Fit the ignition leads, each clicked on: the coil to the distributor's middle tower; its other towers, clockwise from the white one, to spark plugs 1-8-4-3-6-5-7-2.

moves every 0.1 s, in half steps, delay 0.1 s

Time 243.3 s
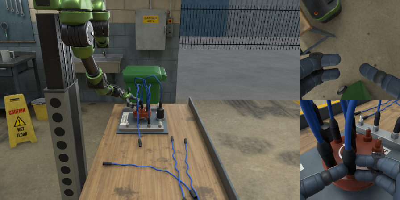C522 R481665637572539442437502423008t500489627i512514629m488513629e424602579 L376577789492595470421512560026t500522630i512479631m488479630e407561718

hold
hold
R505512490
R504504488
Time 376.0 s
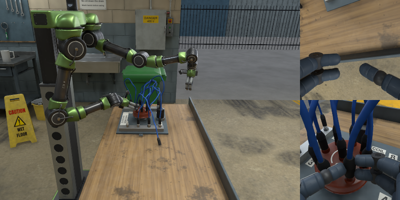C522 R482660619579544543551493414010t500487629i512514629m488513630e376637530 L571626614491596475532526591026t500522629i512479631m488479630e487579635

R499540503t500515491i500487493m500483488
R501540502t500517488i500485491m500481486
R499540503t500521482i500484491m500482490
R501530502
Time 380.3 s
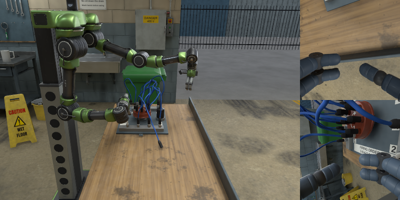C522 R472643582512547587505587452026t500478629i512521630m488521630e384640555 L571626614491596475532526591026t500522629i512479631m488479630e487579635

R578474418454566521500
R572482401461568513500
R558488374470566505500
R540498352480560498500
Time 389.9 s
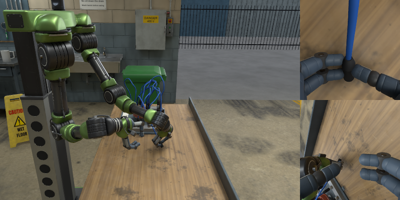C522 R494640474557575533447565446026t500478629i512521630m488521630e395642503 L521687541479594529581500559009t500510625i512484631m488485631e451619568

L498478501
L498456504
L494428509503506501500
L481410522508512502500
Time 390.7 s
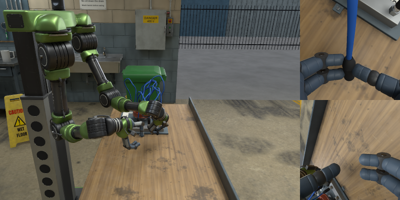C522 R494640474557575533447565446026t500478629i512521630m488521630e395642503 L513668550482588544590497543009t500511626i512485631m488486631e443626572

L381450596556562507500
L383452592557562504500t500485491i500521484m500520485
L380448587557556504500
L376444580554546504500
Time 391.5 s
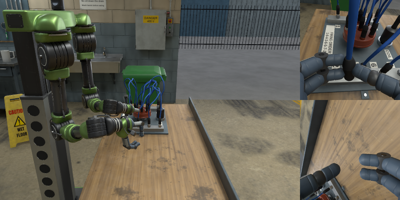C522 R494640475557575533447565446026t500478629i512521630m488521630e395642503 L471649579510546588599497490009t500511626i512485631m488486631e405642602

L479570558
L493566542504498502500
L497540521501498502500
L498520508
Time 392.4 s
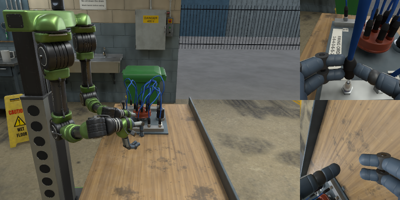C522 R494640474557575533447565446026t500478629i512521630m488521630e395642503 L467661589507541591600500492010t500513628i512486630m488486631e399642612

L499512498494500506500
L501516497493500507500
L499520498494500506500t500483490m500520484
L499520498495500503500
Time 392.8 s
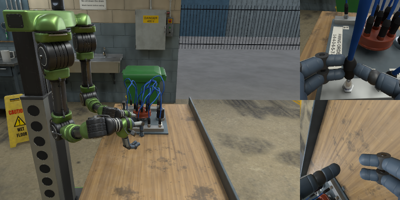C522 R494640475557575533447565446026t500478629i512521630m488521630e395642503 L467663588506544590600502492010t500513628i512486630m488486631e399642611

L498520501
L498520501
L498522501
L498524501
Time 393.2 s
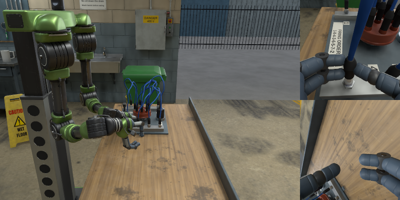C522 R494640475557575533447565446026t500478629i512521630m488521630e395642503 L467666588505546589600504492010t500513628i512486630m488486631e399642611

L498526501
L498530501
L498536504
L498528504
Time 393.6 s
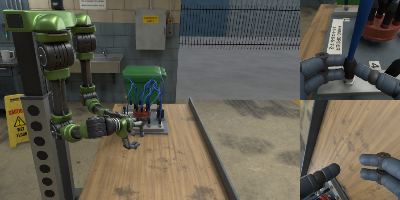C522 R494640474557575533447565446026t500478629i512521630m488521630e395642503 L467670588505546589600503492010t500513628i512486630m488486630e399642611

Lt500480483i500518490m500518490
L499512506
L499508503
hold
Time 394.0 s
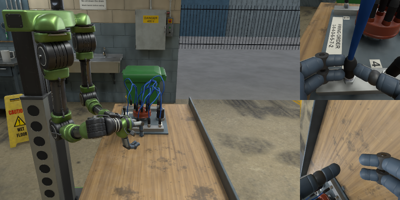C522 R494640475557575533447565446026t500478629i512521630m488521630e395641503 L467672588505546589600503492010t500512627i512486630m488486629e399642611

L499506503
hold
hold
Lt500485490i500514493m500514493
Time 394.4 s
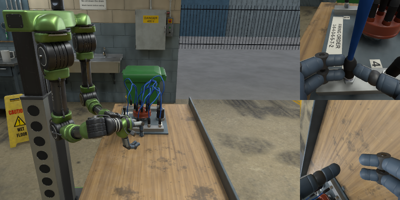C522 R494640475557575533447565446026t500478629i512521630m488521630e395642503 L467672588505546589600503493009t500512627i512486630m488486630e399642611

Lt500495497i500505498m500505498
Lt500501500i500499500m500499500
Lt500502500i500498500m500498500
Lt500503500i500498500m500496500
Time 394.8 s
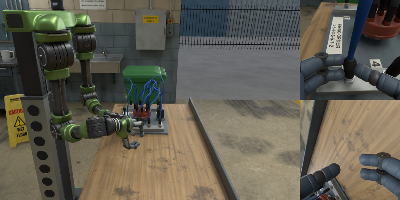C522 R494640474557575533447565446026t500478629i512521630m488521630e395642503 L467672588505546589600503493011t500513627i512484631m488486630e399642611

Lt500504500i500497499m500495500
Lt500507501i500496499m500495500
Lt500506502
Li500498500m500498501
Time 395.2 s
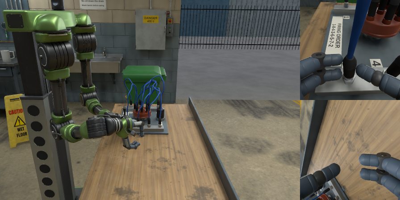C522 R494640475557575533447565446026t500478629i512521630m488521630e396642503 L467673588505546589600504492019t500518627i512481630m488481630e399642611

hold
L497496499t500501501
L497480495
L496458486
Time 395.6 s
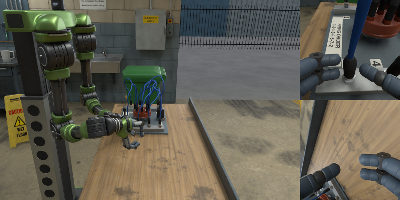C522 R494640475557575533447565446026t500478629i512521630m488521630e396642503 L467672588505546589600504492026t500522629i512479630m488479631e399642611

L497432464
L499414442502504499500
L513414426500518496500
L527428422498538489500
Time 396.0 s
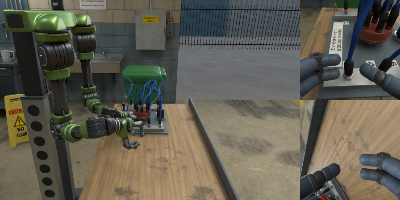C522 R494640475557575533447565446026t500478629i512521630m488521630e395642503 L467661581507546589600503491026t500522629i512479630m488479631e401642608

L538468432493562485500
L535500447494572487500
L499500475501540502500
L460480499511498514500
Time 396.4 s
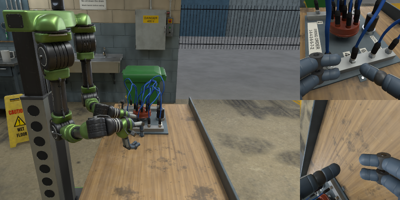C522 R494640474557575533447565446026t500478629i512521630m488521630e395642503 L474655569539547580591496458026t500522629i512479630m488479631e401642608

L440466509515474521500
L443468507515472521500
L461480506511482514500
L479490504
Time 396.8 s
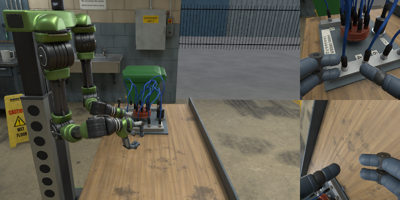C522 R494640474557575533447565446026t500478629i512521630m488521630e395642503 L465650570525543587594509468026t500522629i512479630m488479631e402642606

hold
L497498502500498500500
L498500501
hold
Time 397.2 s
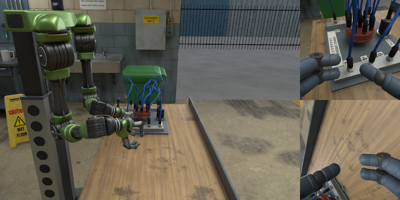C522 R494640475557575533447565446026t500478629i512521630m488521630e395642503 L464650570522542588595512471026t500522629i512479630m488479631e403642605

hold
hold
hold
hold
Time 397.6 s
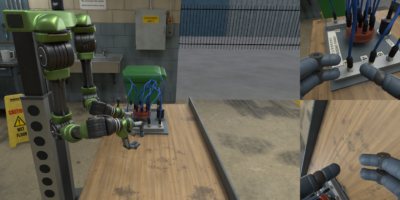C522 R494640474557575533447565446026t500478629i512521630m488521630e395642503 L464650570522542588595512471026t500522629i512479630m488479631e403642604

hold
hold
hold
hold
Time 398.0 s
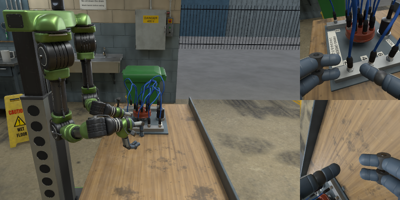C522 R494640475557575533447565446026t500478629i512521630m488521630e395642503 L464650570522542588595512471026t500522629i512479630m488479631e403642604

hold
hold
hold
hold
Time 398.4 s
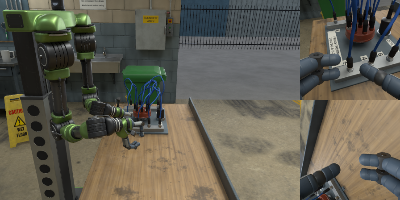C522 R494640474557575533447565446026t500478629i512521630m488521630e395642503 L464650570522542588595512471026t500522629i512479630m488479631e403642604

done
